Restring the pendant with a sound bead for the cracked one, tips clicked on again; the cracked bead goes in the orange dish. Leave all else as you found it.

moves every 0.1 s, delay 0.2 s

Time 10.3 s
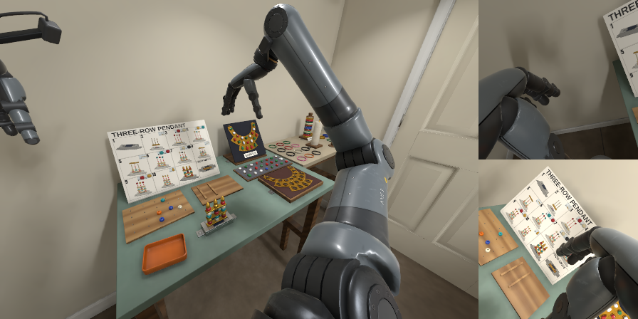C526 R500525377500600500416500554096t517487622i529606624m506607625r482607621e570544332 L399524323500600500584500446096t517513622i529394623m506393625r482393621e421514229 E443526

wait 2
Lr501511502
Lr504542495
Lr505563468
Lr504553450
Lr501526456
Lr500505477
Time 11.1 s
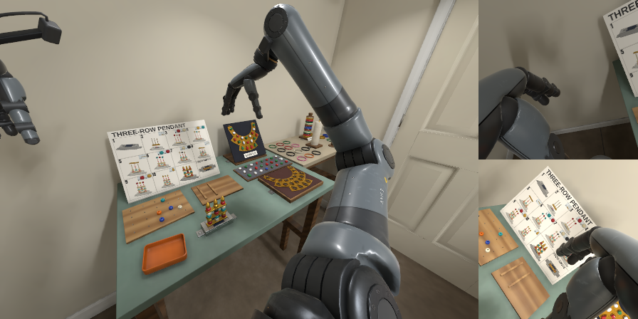C526 R500525377500600500416500554096t517487622i529606624m506607625r482607621e570544332 L399524323500600500584500446096t517513622i529394623m506393625r487448605e421514229 E443526

Lr500501493
Lr500500495
Lr500499496
B500500498
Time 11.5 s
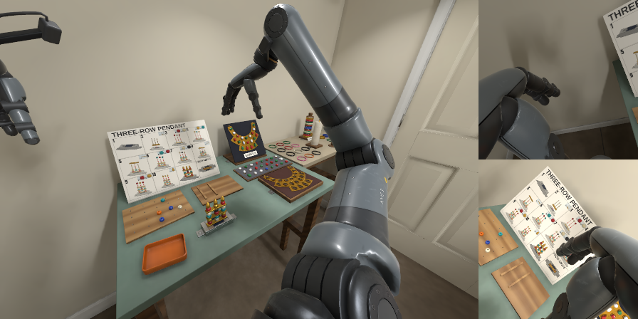C526 R500525377500600500416500554096t517487622i529606624m506607625r482607621e570544332 L399524323500600500584500446096t517513622i529394623m506393625r487461571e421514229 E443526

B500500496
B500500494
B500500493
B500500491
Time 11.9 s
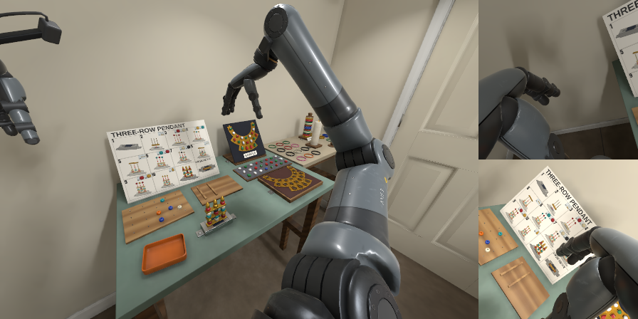C526 R500525377500600500416500554096t517487622i529606624m506607625r482607621e570544332 L399524323500600500584500446096t517513622i529394623m506393625r487460567e421514229 E443526

B500500490
B500500488
B500500487
B500500486
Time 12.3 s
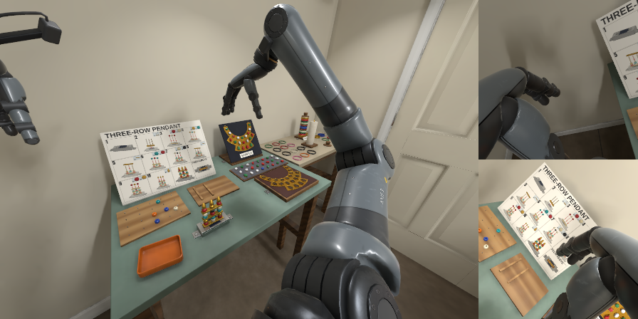C526 R500525377500600500416500554096t517487622i529606624m506607625r482607621e570544331 L399524323500600500584500446096t517513622i529394623m506393625r487460567e421514229 E443526

B500500485
B500500484
B500500484
B500500483
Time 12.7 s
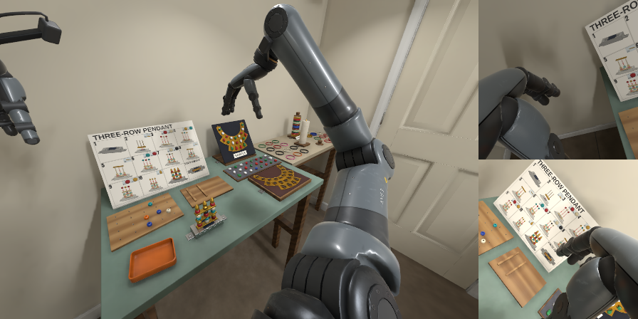C526 R500525377500600500416500554096t517487622i529606624m506607625r482607621e570544331 L399524323500600500584500446096t517513622i529394623m506393625r487460567e421514230 E443526

B500500483
B500500482
B500500482
B500500482
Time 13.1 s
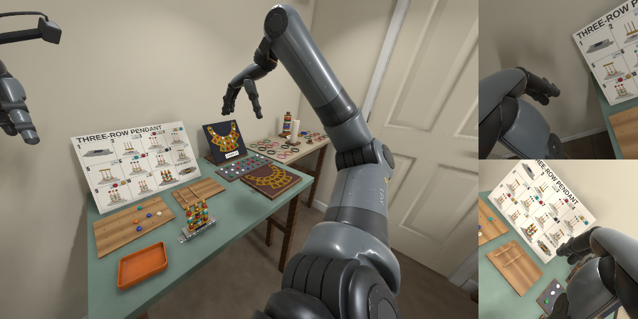C526 R500525377500600500416500554096t517487622i529606624m506607625r482607621e570544331 L399524323500600500584500446096t517513622i529394623m506393625r487460567e421514230 E443526

B500500483
B500500483
B500500484
B500500484
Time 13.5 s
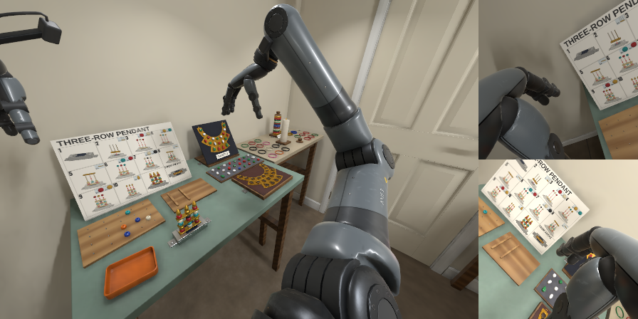C526 R500525377500600500416500554096t517487622i529606624m506607625r482607621e570544331 L399524323500600500584500446096t517513622i529394623m506393625r487460567e421514230 E443526

B500500485
B500500486
B500500488
B500500489
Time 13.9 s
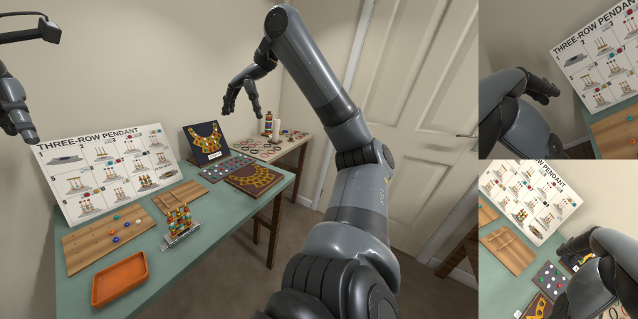C526 R500525377500600500416500554096t517487622i529606624m506607625r482607621e570544331 L399524323500600500584500446096t517513622i529394623m506393625r487460567e421514229 E443526

B500500490
B500500491
B500500493
B500500494
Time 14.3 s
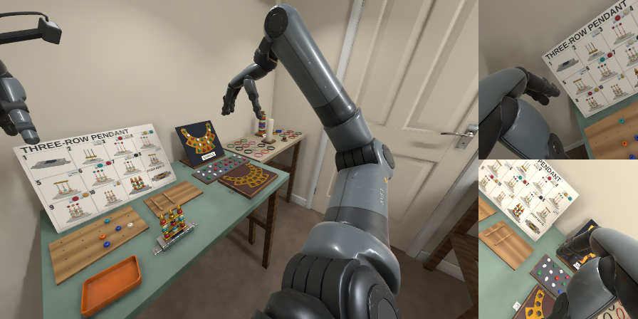C526 R500525377500600500416500554096t517487622i529606624m506607625r482607621e570544331 L399524323500600500584500446096t517513622i529394623m506393625r487460567e421514229 E443526

B500500496
hold
hold
hold
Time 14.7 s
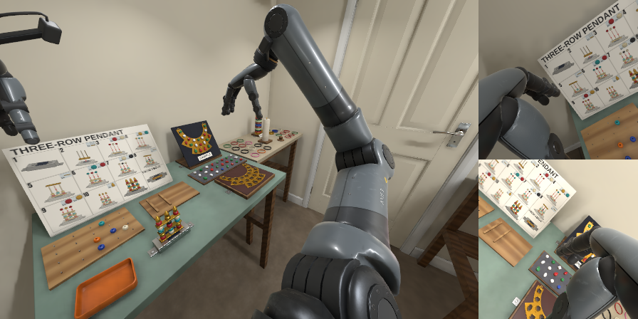C526 R500525377500600500416500554096t517487622i529606624m506607625r482607621e570544332 L399524323500600500584500446096t517513622i529394623m506393625r487460567e421514229 E443526

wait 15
E506504
E525516
E555535
E589556
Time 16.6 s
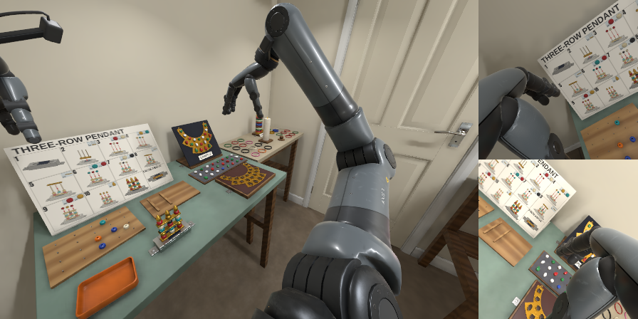C527 R505524377500600500417500556096t517487622i529606624m506607625r482607621e573543330 L401524326500600500583500444096t517513622i529394623m506393625r487460567e421514231 E444527

E618575
E639588
E648594
E645592
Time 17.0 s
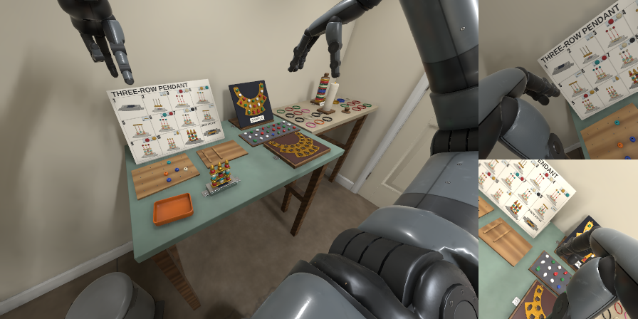C543 R568518362500600500449500586096t517487622i529606624m506607625r482607621e609537290 L453518360500600500551500414096t517513622i529394623m506393625r487460567e430508266 E470543

E629582
E603565
E568543
hold
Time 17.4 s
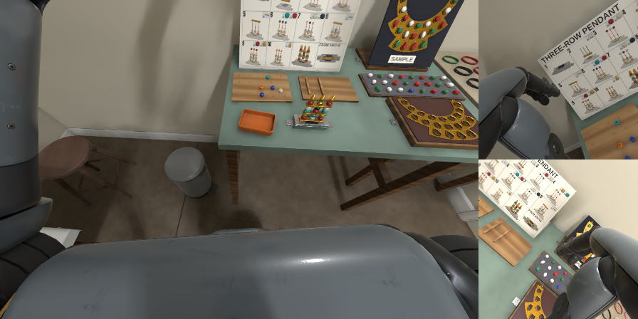C564 R629511307500600500505500600096t517487622i529606624m506607625r482607621e625530225 L532511369500600500495500400096t517513622i529394623m506393625r487460567e462501302 E503564

hold
hold
hold
hold
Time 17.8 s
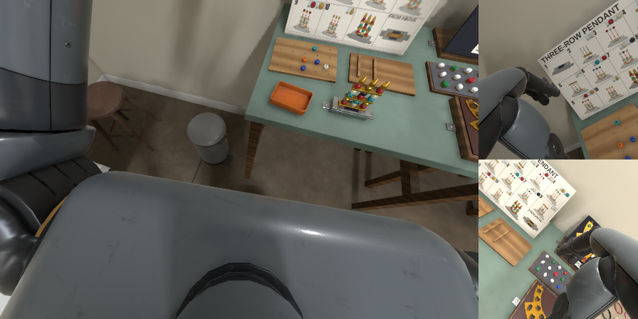C569 R637510292500600500517500599096t517487622i529606624m506607625r482607621e623529211 L548510365500600500483500401096t517513622i529394623m506393625r487460567e470499308 E510569

hold
R499502499499500500500
R498513494495500503500
R497526489491499505500
R496535485488498507500
R496538483486498508500
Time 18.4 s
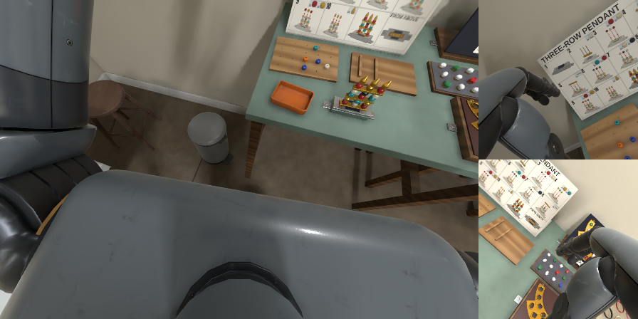C569 R637514290497600495517506598096t517487622i529606623m506607625r482607621e623531209 L549510365500600500483500401096t517513622i529394623m506393625r487460567e471499308 E510569

R495541482485499508500
R494543482485499509500e497508486
R494545482484498509500e496507485
R494545481484498509500e496508486
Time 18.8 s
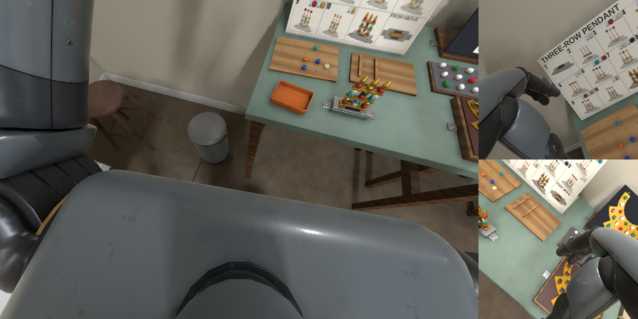C569 R634531282486596474513527595096t517487622i529606623m506607625r482607621e622535203 L549510365500600500483500401096t517513622i529394623m506393625r487460567e471499308 E510569

R495542482485499509500e496506488
R495540483486499508500
R495537485487499507500
R496531487489499506500e500510497
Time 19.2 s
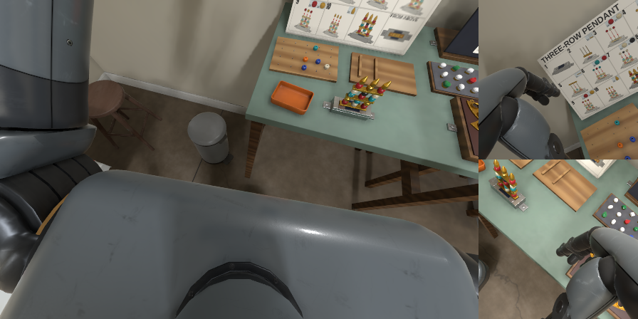C569 R631549273475584453506550586096t517487622i529606623m506607625r482607621e621538198 L549510365500600500483500401096t517513622i529394623m506393625r487460567e471499308 E510569

R497518492494499504500e501509500
R499506497e501505501
hold
hold
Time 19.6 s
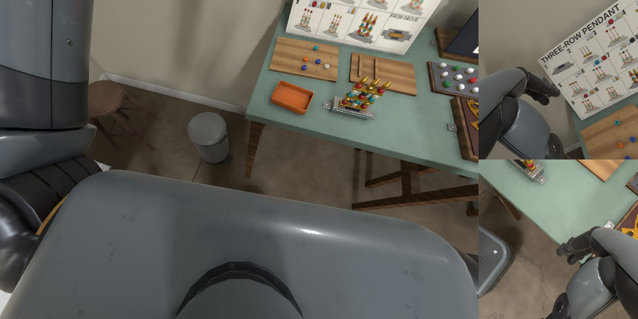C569 R630560268469575442500561579096t517487622i529606623m506607625r482607621e620541197 L549509365500600500483500401096t517513622i529394623m506393625r487460567e471499308 E510569

R492500501501502505500
R484500503501503510500
R480500503502504514500
R479499503502504515500
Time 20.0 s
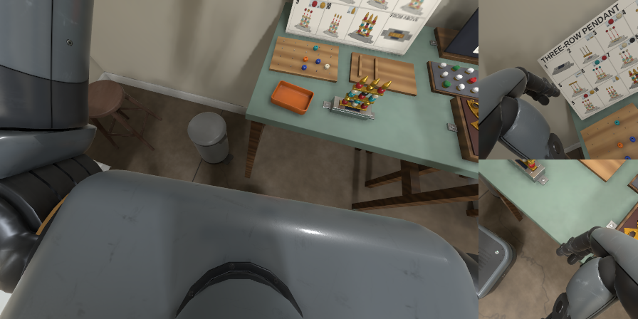C569 R627560268465574443498560580096t517487622i529606623m506607625r482607621e621542197 L549510365500600500483500401096t517513622i529394623m506393625r487460567e471499308 E510569

R479499502502504514500
R482500502502503512500
R489500502501502508500
hold
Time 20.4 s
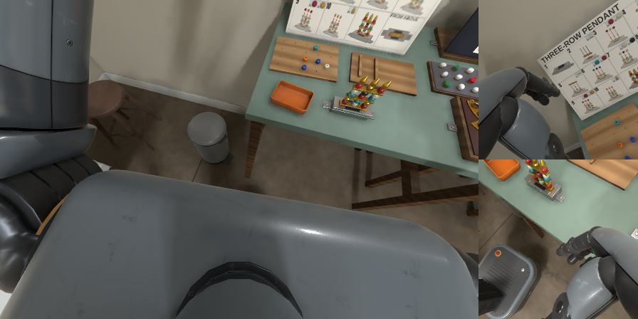C569 R618560269447567448491557582096t517487622i529606623m506607625r482607621e620545195 L549510365500600500483500401096t517513622i529394623m506393625r487460567e471499308 E510569

hold
hold
B501500500
B510500500
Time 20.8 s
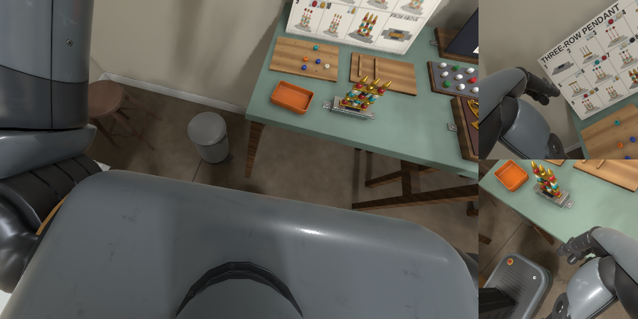C569 R616560270443564448489556582096t517487622i529606623m506607625r482607621e620545195 L549510365500600500483500401096t517513622i529394623m506393625r487460567e471499308 E510569

B525500500
B538500500
B542500501
B537500501
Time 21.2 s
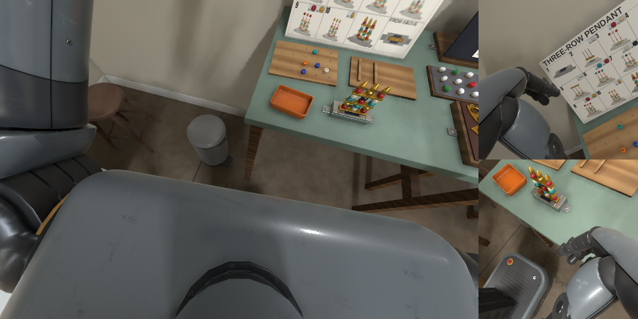C569 R616559270443565449489556582096t517487622i529606623m506607625r482607621e620545196 L549509365500600500483500401096t517513622i529394623m506393625r487460567e471499309 E510569

B524500500
B509500496
B500500486
B498500471
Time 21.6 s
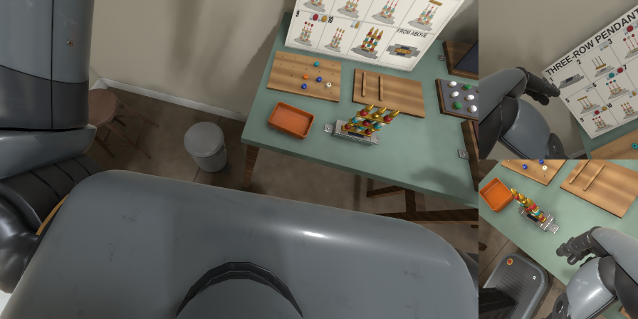C569 R616560270443564448489557582096t517487622i529606623m506607625r482607621e620545194 L548510365500600499483499401096t517513622i529394623m506393625r487460567e470499306 E510569

R501500499 L501500499 B500500454
R502501500 B500500442
L503501501 B500500434
B500500430
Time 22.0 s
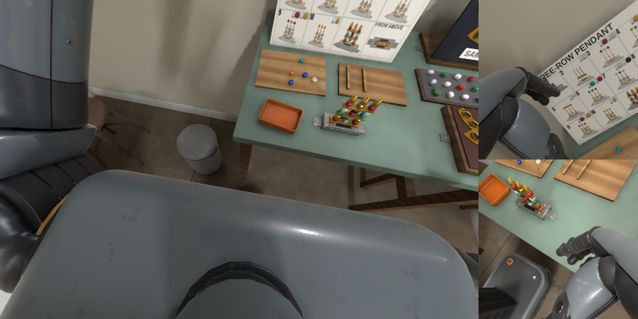C569 R616560269443564448489556582096t517487622i529606623m506607625r482607621e620545194 L549510365500600500483500401096t517513622i529394623m506393625r487460567e471499307 E510569

B500500428
B500500431
B500500438
B500500449
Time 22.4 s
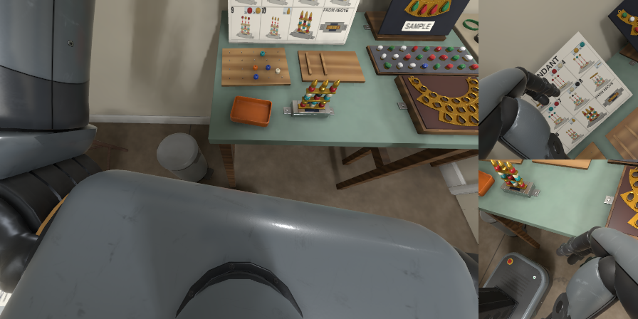C569 R616560269443564449489556582096t517487622i529606623m506607625r482607621e620545195 L549509365500600500483500401096t517513622i529394623m506393625r487460567e471499308 E510569

R499500500 B500500462
L498499500 B500500479
L497500501
R498499503 L496500502
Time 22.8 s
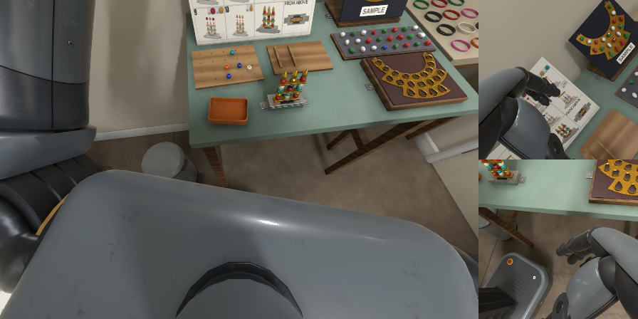C569 R616560269443564449489556582096t517487622i529606623m506607625r482607621e619545195 L549509365500600500483500401096t517513622i529394623m506393625r487460567e471499308 E510569

hold
L500500500
hold
hold
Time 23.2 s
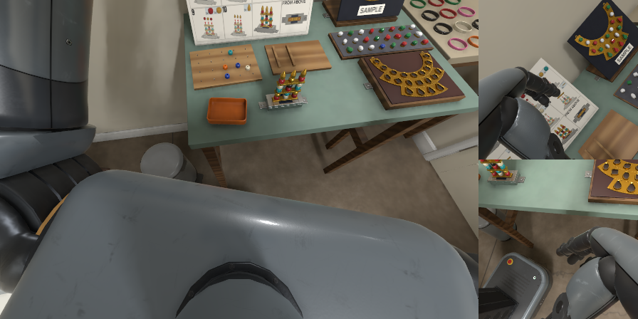C569 R616559270443564448489556582096t517487622i529606623m506607625r482607621e620545195 L548509365500600500483500401096t517513622i529394623m506393625r487460567e471499308 E510569

hold
hold
E497495
E486474
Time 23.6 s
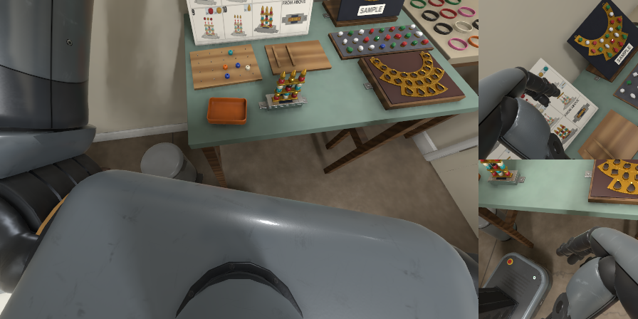C569 R616560270443564448489556582096t517487622i529606623m506607625r482607621e620545195 L549510365500600500483500401096t517513622i529394623m506393625r487460567e471499308 E510569

E471444
E458421
E457418
E467439
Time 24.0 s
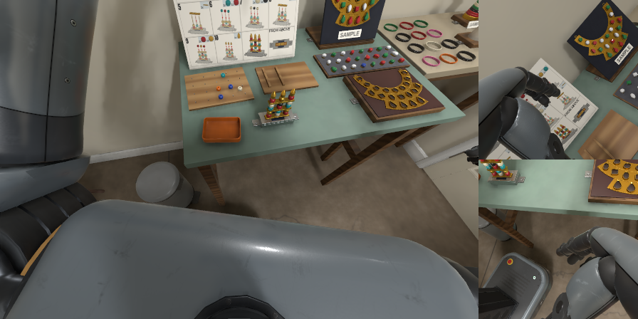C558 R612563278448564443481556581096t517487622i529606623m506607625r482607621e623548204 L536513366500600500493500400096t517513622i529394623m506393625r487460567e464502302 E505558

hold
hold
hold
hold
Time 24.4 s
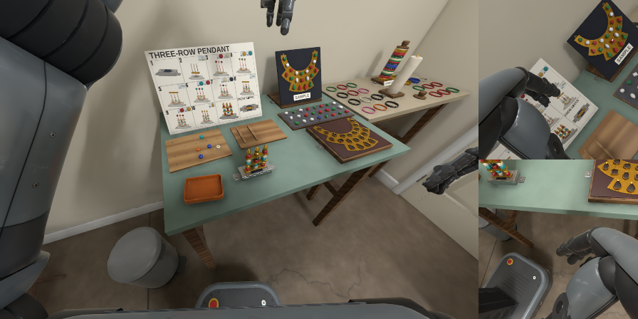C547 R606567288455564438472556578096t517487622i529606623m506607625r482607621e625552215 L521517367500600500504500400096t517513622i529394623m506393625r487460567e456506295 E498546

hold
hold
L497508493501498500500t500499500i500501500m500501500
L494517485501496500500t500494502i499506501m500507500
L489526477501495500500t500488502i499511501m500512500
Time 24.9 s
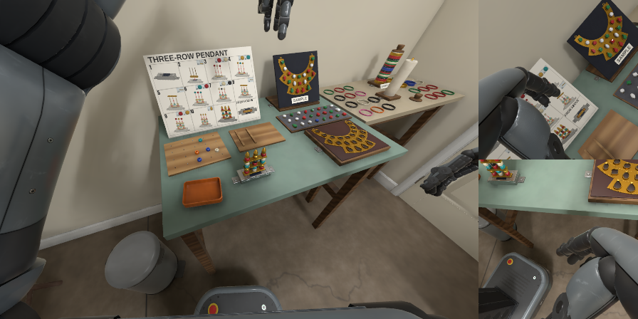C546 R606567288455564438472556578096t517487622i529606623m506607625r482607621e625552216 L520518366500600500505500400096t517513622i529394624m506393625r487460567e454507295 E498546

L487531472502494500500t500486502i499514501m500512500
L486535469502493501500t500489500i499512500m500512500
L487536468502492501500t500491499i499512500m500512500
L487536468502492501500t500491499i499511500m500512500
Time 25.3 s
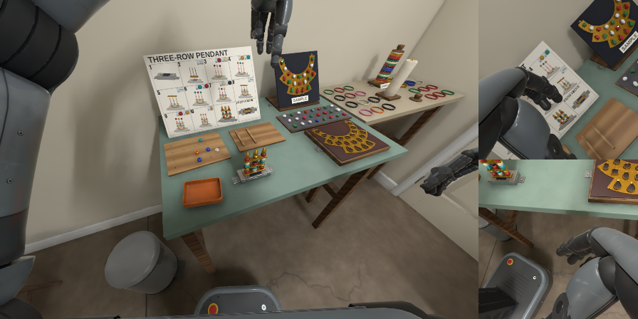C546 R606567288455564438472556578096t517487622i529606623m506607625r482607621e626552216 L515531355499600504514504401074t517499624i528409625m506407625r487460567e439509297 E498546

L487535468502492501500t500488500i499512500m500512500
L487535469501492501500t500488500i499512500m500512500
L487535469501493501500t500489500i499512500m500512500
L487535469501493501500t500491500i499505500m500511500
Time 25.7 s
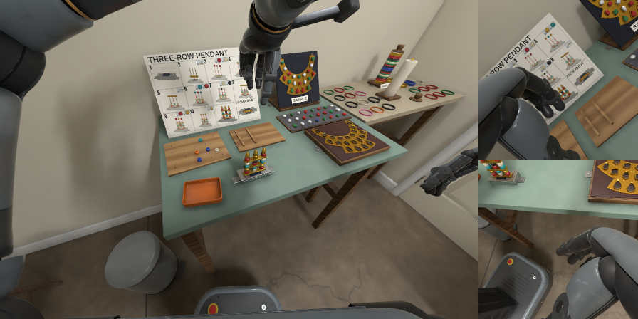C546 R606567288455564438472556578096t517487622i529606623m506607625r482607621e625552216 L509546341498600507525508404047t517486624i526424625m506422625r487460567e429511296 E498546

L488534472502493500500t500491500i499506500m500505500e492501498
L492529480501495500500t500499500e497496496
L495523487500497501500t501488497i499510498m500507498r500500498e500496498
L498513494t500498500i500501500m500502500r500500499
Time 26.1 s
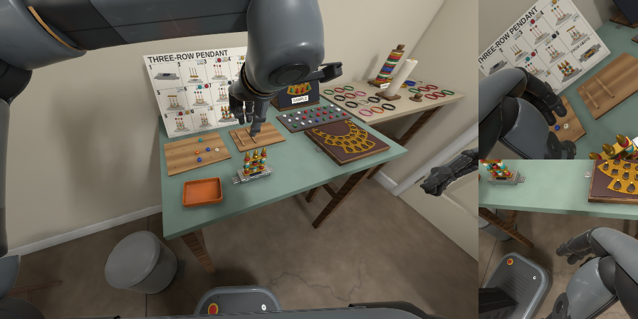C546 R606567288455564438472556578096t517487622i529606623m506607625r482607621e625552216 L505561330497599510534510406028t517476624i525432625m506431625r487460567e426511295 E498546

Lt500491498i500504499m500504499
Lt501483495i499507498m500508497r500500498
Lt499502501i500497501m500498501r500500501
L500501500i500495501
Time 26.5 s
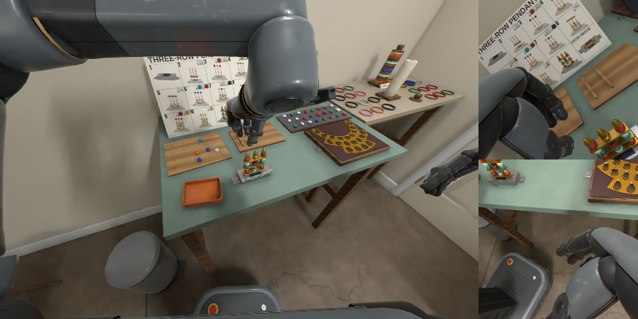C546 R606567288455564438472556578096t517487622i529606623m506607625r482607621e625552216 L504564328496599510535510407013t517467621i525438624m506437623r487460565e426511295 E498546

L502508500m500494502
L504516501t500505501
L505521501i500499500
L504523500
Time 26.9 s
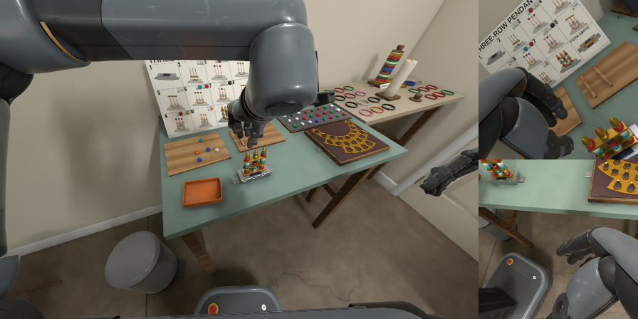C546 R606567288455564438472556578096t517487622i529606623m506607625r482607621e625552216 L505568328496599509535510407023t516473624i525433625m506433625r487460567e427512297 E498546

L502523500
L500521500
L500516500
L500512500
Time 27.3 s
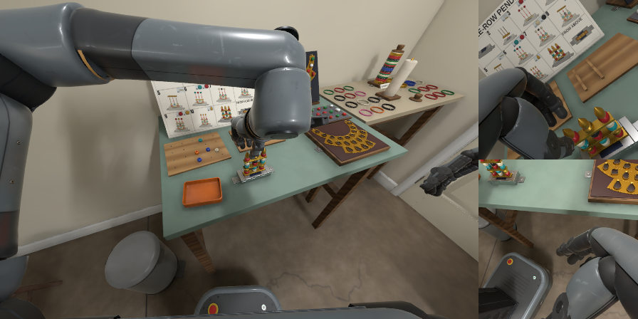C546 R606567288455564438472556578096t517487622i529606623m506607625r482607621e625552216 L506577329496599509535510407024t517473624i525433625m506433624r487460567e429516299 E498546

L500507500
hold
hold
Lt500497500i500503500m500503500
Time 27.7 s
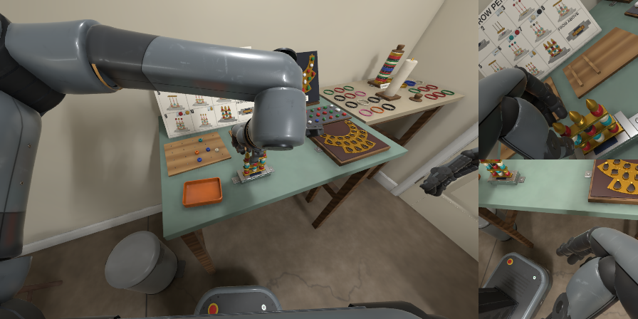C546 R606567288455564438472556578096t517487622i529606623m506607625r482607621e625552216 L506581329496599509535510407024t517473624i525433625m506433624r487460567e429517300 E498546

Lt500495500i500505500m500505500
Lt500495500
Lt500495500i500505500m500505500
Lt500496500i500505500m500505500
Lt500496500i500505500m500501500
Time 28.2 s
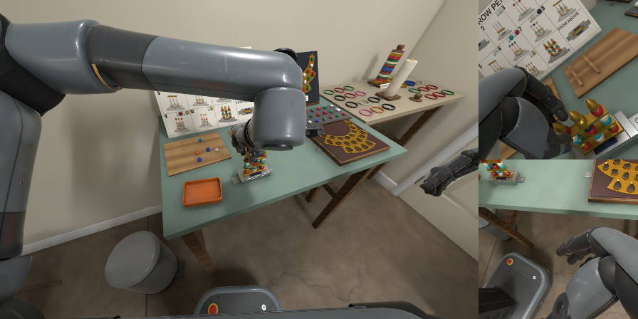C546 R606567288455564438472556578096t517487622i529606623m506607625r482607621e625552216 L506581329496599509535510407014t517468624i525438625m506438625r487460567e429517300 E498546

Lt500496500i499505500m500499500
L500500499t500496500i500501500
Lt500495500
Lt500495500
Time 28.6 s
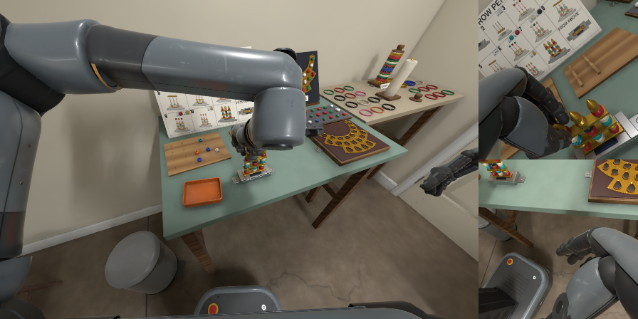C546 R606567288455564438472556578096t517487622i529606623m506607625r482607621e625552216 L506581329496599510535510407007t517464624i524442625m506438625r487460567e429517300 E498546

Lt500500499i500503499m500502499
Lt501495498i499506498m500505498r500500499
Lt501489496i499509497m500507497r500500497
Lt502485495i499510497m500508497
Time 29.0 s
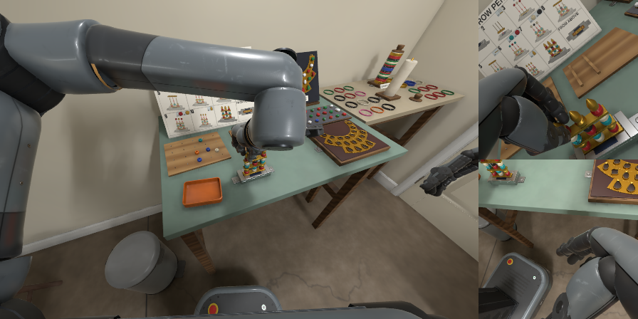C546 R606567288455564438472556578096t517487622i529606623m506607625r482607621e625552216 L506581328496599510535510407006t517462623i525442625m506439625r487460566e429517300 E498546

Lt501490497i499507498m500505498r500500497
Lr500500497
Lr500500497
Lr500500497
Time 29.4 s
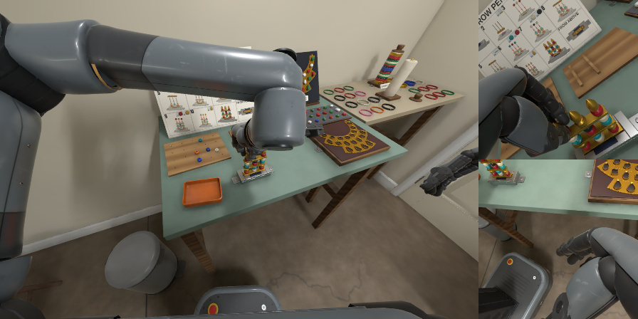C546 R606567288455564438472556578096t517487622i529606623m506607625r482607621e625552216 L506581329496599509535510407003t517461623i524443625m506440624r487460562e429517300 E498546

hold
Lr500499497
hold
L500498500
L499496500r500499498
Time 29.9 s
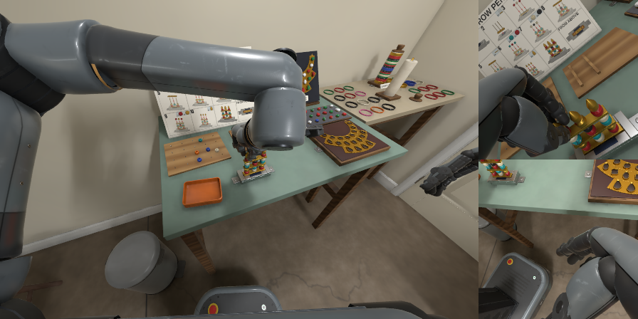C546 R606567288455564438472556578096t517487622i529606623m506607625r482607621e625552216 L506581328496599509535510407003t517461623i524443625m506440624r487459558e429517300 E498546

L499495499t501490496
L499495499t501488495i499507497m500505498r500499499
Lt501490497i500506498m500504499
Lr500499500
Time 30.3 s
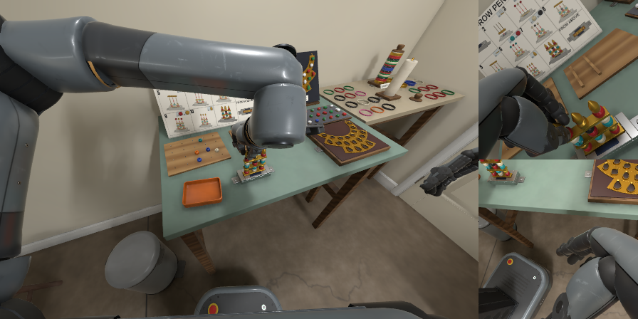C546 R606567288455564438472556578096t517487622i529606623m506607625r482607621e625552216 L506579328496599510535510407003t517461623i524443625m506440624r487458557e429516300 E498546

Lm500504498
L500499500
L500490500
L501482501
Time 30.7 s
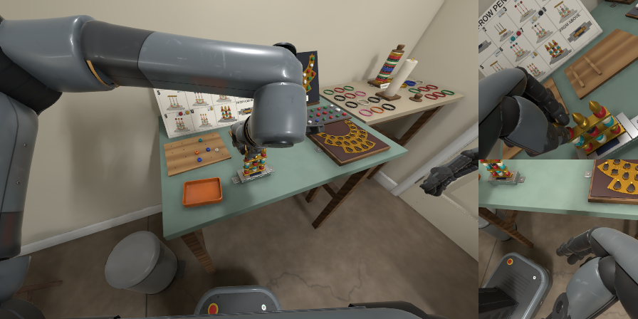C546 R606567288455564438472556578096t517487622i529606623m506607625r482607621e625552216 L506579328496599509535510407003t517461623i524443625m506440624r486457556e429516299 E498546

L504481509
L508484520
L514492532
L518502540
